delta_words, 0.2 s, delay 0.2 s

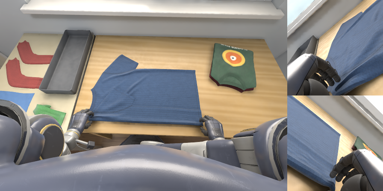R 320 661 124, 2 94 34, 6 -34 94, 25, tips 15 26 125, 21 66 125, 4 67 125, -12 67 122, -28 69 109. L -296 662 159, 1 94 34, -6 34 -94, 26, tips 14 -26 124, 21 -67 125, 4 -68 125, -13 -67 122, -28 -69 109. Base. Head 3 66. Camera 691, 0 91 41, 100 0 0

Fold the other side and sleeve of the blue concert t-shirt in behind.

R up 4 near 5 open 14t501494500i500507500m500507500r500508500l500508500 L left 1 up 4 near 5 open 13t501506500i500493500m500494500r500493500l500493500 B500500500
